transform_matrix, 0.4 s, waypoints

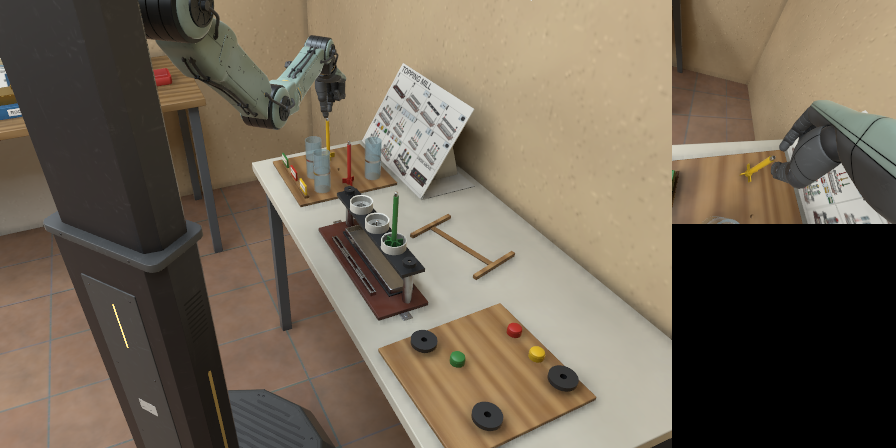R 815 141 187, 0 0 -100, 97 23 0, 11, tips 19 35 149, 20 77 150, 8 52 89, -13 48 79. Base. Camera -599 -684 898, 71 40 -58, 48 -88 -2
matrix: -0.226 0.974 0.001 0.815 0.974 0.226 0.000 0.141 0.000 0.001 -1.000 0.187; gripper: 0.011; thumb: 0.019 0.035 0.149; index: 0.020 0.077 0.150; middle: 0.008 0.052 0.089; ring: -0.013 0.048 0.079
base: 0.000 0.000 0.000

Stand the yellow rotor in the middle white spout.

matrix: -0.226 0.974 0.001 0.819 0.974 0.226 0.000 0.144 0.000 0.001 -1.000 0.156; index: 0.021 0.077 0.150
